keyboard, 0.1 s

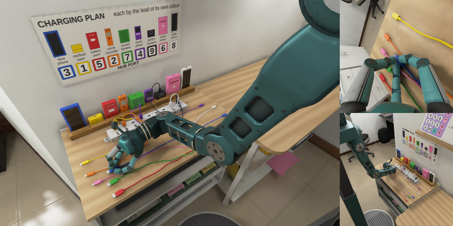R -191 572 348, -59 72 -37, 60 70 38, 9, tips 0 -9 150, 13 7 151, -13 7 152. Base. Camera 592, 1 67 74, 100 -1 0

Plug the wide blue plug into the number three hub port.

> a1 r1 z4 thumb 0 -6 1 index 5 3 2 middle -6 4 2
